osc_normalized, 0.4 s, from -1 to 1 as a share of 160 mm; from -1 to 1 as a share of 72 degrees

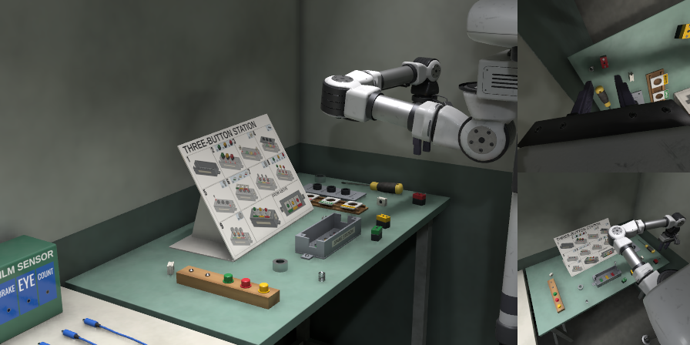R 520 -351 164, 0 1 -100, 17 98 0, 38. Camera -208 1552 675, 54 -80 -28, -83 -56 -1

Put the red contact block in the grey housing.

[-0.006, 0.006, -0.496, 0.000, 0.000, 0.000, 0.30]
